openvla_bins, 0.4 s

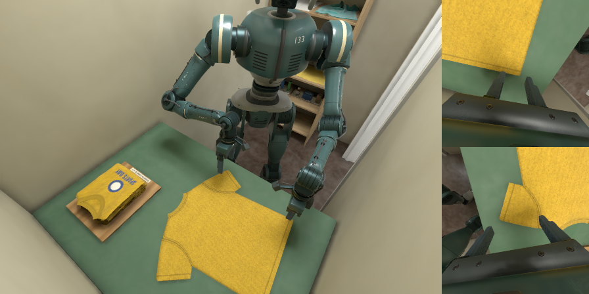R 22 69 967, -5 79 61, -46 52 -72, 96. L 259 237 837, -4 68 73, 46 -64 62, 42. Base. Camera 1633, 3 -68 -73

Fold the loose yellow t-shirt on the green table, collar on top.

128 147 152 145 129 128 97 129 150 141 128 129 129 97 128 128 128
